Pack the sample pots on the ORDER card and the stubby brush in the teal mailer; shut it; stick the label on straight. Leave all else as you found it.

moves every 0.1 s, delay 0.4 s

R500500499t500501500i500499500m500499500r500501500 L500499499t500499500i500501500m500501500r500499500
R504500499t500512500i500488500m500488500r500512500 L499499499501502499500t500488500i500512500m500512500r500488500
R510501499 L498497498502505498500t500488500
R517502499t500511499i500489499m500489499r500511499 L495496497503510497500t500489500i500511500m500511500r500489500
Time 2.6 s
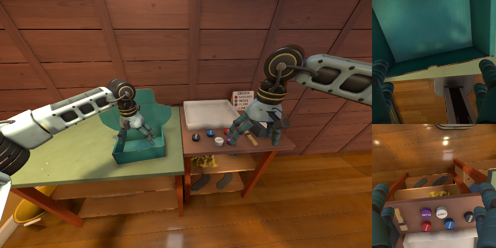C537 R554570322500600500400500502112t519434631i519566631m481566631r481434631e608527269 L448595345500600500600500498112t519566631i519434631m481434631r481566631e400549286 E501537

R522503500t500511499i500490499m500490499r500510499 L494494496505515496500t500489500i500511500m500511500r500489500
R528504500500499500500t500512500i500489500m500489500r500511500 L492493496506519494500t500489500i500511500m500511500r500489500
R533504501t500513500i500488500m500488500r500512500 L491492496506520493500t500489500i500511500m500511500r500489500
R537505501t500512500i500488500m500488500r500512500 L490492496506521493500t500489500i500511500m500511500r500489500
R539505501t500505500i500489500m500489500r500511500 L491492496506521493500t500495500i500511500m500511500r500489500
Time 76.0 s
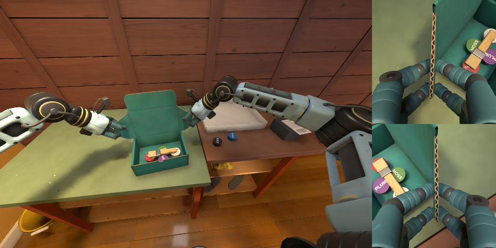C540 R503586357448581529545496589000t519495630i519507631m481507631r481495630e596548300 L434586341533581549579504439000t519506630i519494630m481493630r481505629e380555247 E487540

R492500490501523503500 L512501495502476498500
R491500491501523503500 L512500496502477498500
R491500492501523502500 L512500496502477498500
R490500493501523502500 L512500497502477498500e514494522
R490500493501523503500 L512500498502477498500e515494523
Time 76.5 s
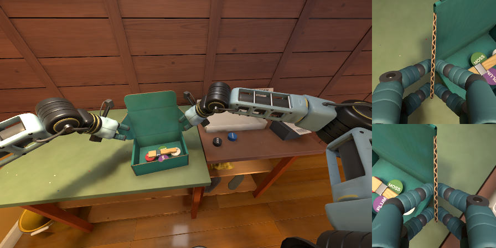C540 R500587353460579546573497568000t519495630i519507631m481507631r481495630e594546301 L438587338515579559595504470000t519506630i519494630m481493630r481505629e380554248 E487540

R490500493502523503500 L512501499503477498500
R491502492504522504500e471495510 L512502498505478499500
R494506490509516504500e481499507 L509506494510484500500
R499510487516509505500e493502503 L507510488516492502500
R503513485520502505500e500508501 L505513485520498504500
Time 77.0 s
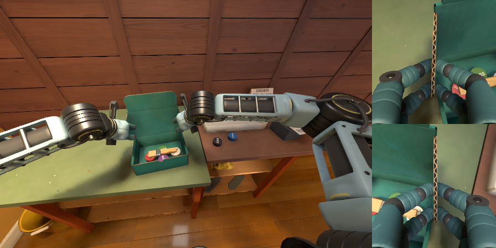C540 R497587350476578558592498540000t519495630i519507631m481507631r481495630e585543306 L443587337495577563600502505000t519506630i519494630m481493630r481505629e385553256 E487540

R504515485522499505500t499524485i500465474r500531477 L503515485522501505500r500470479
R505516487521496504500 L501516486521504506500
R505515489519494503500 L502515488519506506500e495501492
R505512492515494502500 L507512490515507504500e503467503
R504508494511496501500t500518490i500472482m500472482r500525484 L502509493510505504500e513438510
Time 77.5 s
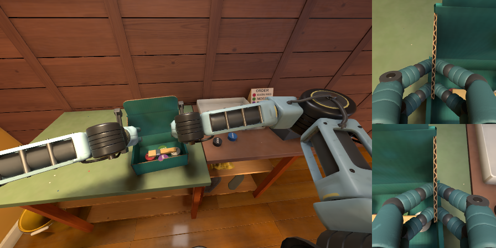C540 R495590346485565574598500520000t519495630i519507631m481507631r481495630e579543308 L446590335481565573597500525000t519506630i519494630m481493630r481505629e388555260 E487540

R502505496507497501500t500506497i500489495m500490495r500509495 L497505495505502503500t500476485i500536473m500533476r500469478e513444508
Rt500498500i500501500m500501500r500499500 L494502498e508467503
Rt500497500i500503500m500503500r500497500
Rt500496500i500505500m500505500r500495500
Rt500491500i500508500m500508500r500491500
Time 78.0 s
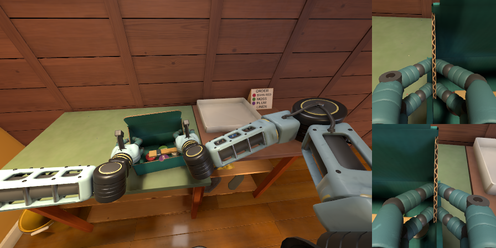C540 R497596342478543587597498526000t519495630i519508631m481507631r481494630e581549309 L448596331483542589598501518000t519505630i519493631m481494630r481506630e388549260 E487540

Ri500505500r500493501
Rt500495500m500503500
hold
hold
R503495490497501500500t500494500i500506500m500506500r500493500
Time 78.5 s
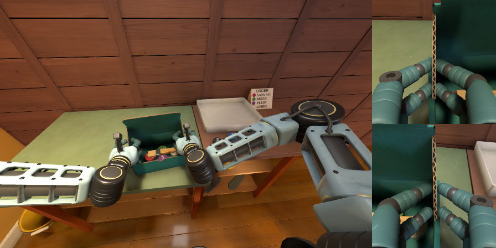C540 R497596342476540588596498527008t519489631i519513631m481513631r481489630e581549309 L446596330482541590598503518000t519506630i519493630m481493630r481506630e390541260 E487540

R506490480494502499500t500483500i500517500m500517500r500482500
R509483466489503499500
R511478457486504499500e503485497
R507474460484507502500e497482498
R503473469484510506500
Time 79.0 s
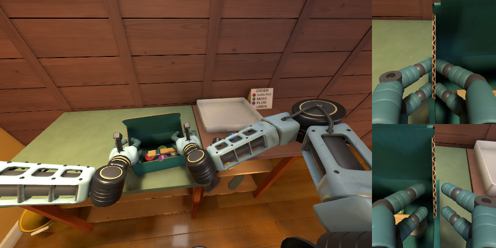C540 R497595340477542588596498527023t519480631i519519631m481519631r481481631e581549309 L446596330482541590598503518000t519506630i519493630m481493630r481506630e390541260 E487540

R498474479484512509500
R495475485484513510500
R494475488485514511500
R494475489485514511500
R494475489486514511500
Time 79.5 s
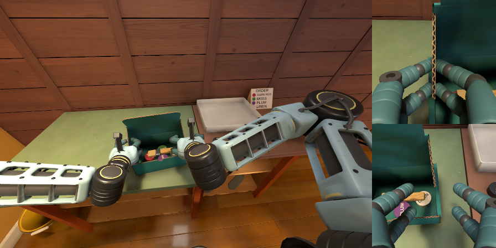C540 R500585325482559579598506517050t519467631i519533631m481533631r481467631e581543308 L446596330482541590598503518000t519506630i519493630m481493630r481506630e390541260 E487540

R494475489486514511500
R493475490486514511500e492487499
R492476493486515510500e492481497
R489476496487515509500e488480497 Li500536472m500533477
R487477500487516508500e486480497
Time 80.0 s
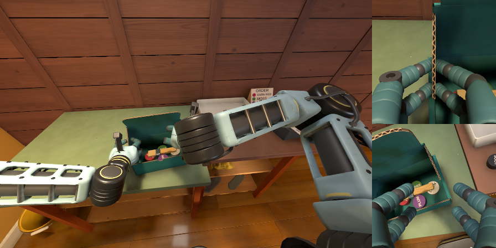C540 R498575320487573567597524493050t519467631i519533631m481533631r481467631e577540308 L446596330482541590598503518000t519506630i519493630m481493630r481506630e390541260 E487540

R486478502487517507500e484480497
R485478503487518507500e482482497
R485479504488518506500e482482496
R485479504488517506500e483481494
R485479505488517506500e483484494
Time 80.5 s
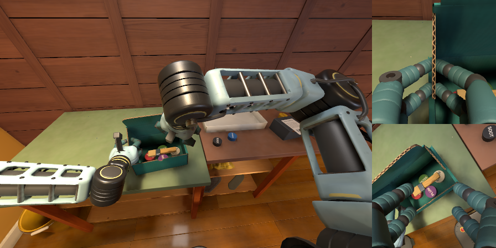C540 R493565318490584553588533465050t519467631i519533631m481533631r481467631e573532308 L446596330482541590598503518000t519506630i519493630m481493630r481506630e390541260 E487540

R485478505488517507500e482488496
R485480507488518506500e481488495
R483482510488518506500e479487494
R480489518488519505500e473491495
R476494525489519504500
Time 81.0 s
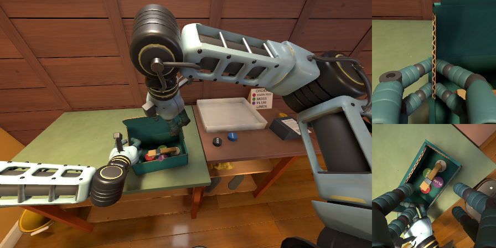C540 R487556320494592538571530437050t519467631i519533631m481533631r481467631e565524305 L446596330482541590598503518000t519506630i519493630m481493630r481506630e390541260 E487540

R473500532489519502500
R471503536490519501500
R472504536490519501500
R474506533491518501500
R482516521494513501500
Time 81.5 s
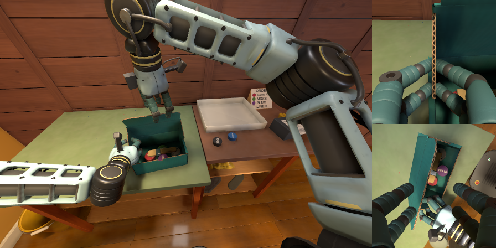C540 R478550327496598521548520415050t519467631i519533631m481533631r481467631e554520303 L446596330482541589598503518000t519506630i519493630m481493630r481506630e390541260 E487540

R491525507499508501500
R500526493505504502500 Li500536471r500469479
R505521483510501503500
R506518479512500503500
R506517480512500503500i500501500
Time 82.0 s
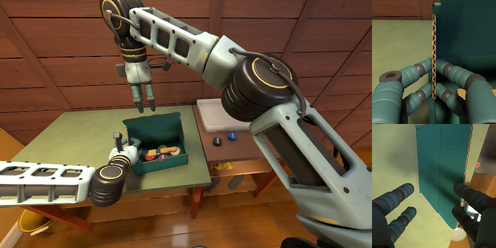C540 R467554340499600507525507403050t519467631i519533631m481533631r481467631e531524300 L446596330482541590598503518000t519506630i519493630m481493630r481506630e390541260 E487540

R505518483512500503500
R504519487513500503500i500503500
R503521491513499503500
R502521494512499503500i500504501m500504501
R502519497511500503500i500504501m500504501
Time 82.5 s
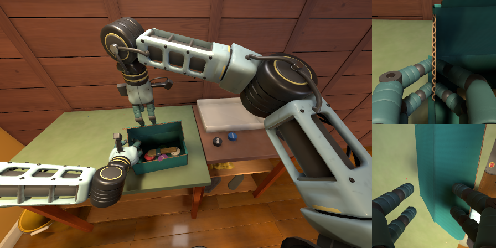C540 R468563334495597522522522405048t519467631i519531631m481531631r481467631e543525304 L446596330482541590598503518000t519506630i519494630m481493630r481506630e390541260 E487540

R501516499509500502500i500504501m500504501
R501510499506500501500i500504501m500504501
Rm500504501
R501502500i500504500m500504500
Ri500504500m500504500
